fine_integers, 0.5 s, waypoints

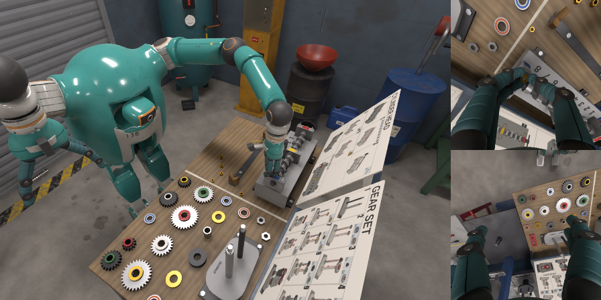R 418 -319 1205, 0 0 -100, 0 100 0, 126, tips 0 -75 146, 12 74 147, -12 74 147. L 618 183 976, 0 -1 -100, -74 67 0, 5, tips 0 12 146, 12 -9 147, -12 -11 147. Base. Camera 901 -342 1629, -49 53 -70, 73 69 1
41810,-31899,120460,2,31410,78,12610,0,-7490,14558,1152,7364,14673,-1152,7364,14673,61755,18344,97562,12733,-28659,67,452,0,1157,14632,1151,-939,14683,-1152,-1069,14718,0,0,0

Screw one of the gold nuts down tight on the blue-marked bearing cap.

41798,-31903,120476,5,31408,77,12610,0,-7487,14559,1152,7360,14675,-1151,7360,14675,61921,18480,97565,1015,-31331,110,0,0,336,14307,1152,-413,14490,-1152,-390,14493,-10,13,-1
